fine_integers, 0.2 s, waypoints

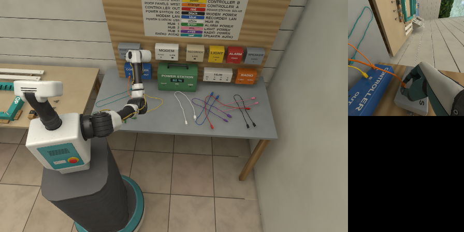R 661 -381 1091, 70 -19 -68, 27 96 1, 2, tips 15 35 124, 16 57 125, 7 45 63, -10 43 56, -22 42 51. Base. Camera -664 -374 2168, 59 -13 -80, -20 -98 1
66079,-38093,109103,3195,23045,-1285,160,1453,3453,12415,1619,5739,12487,656,4486,6337,-1015,4295,5607,-2194,4182,5088,0,0,0

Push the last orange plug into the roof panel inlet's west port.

66509,-38287,109165,3049,23070,-1209,49,1574,4097,12176,1716,5072,12280,639,4498,6304,-1067,4252,5572,-2135,4117,5081,-12,-19,4
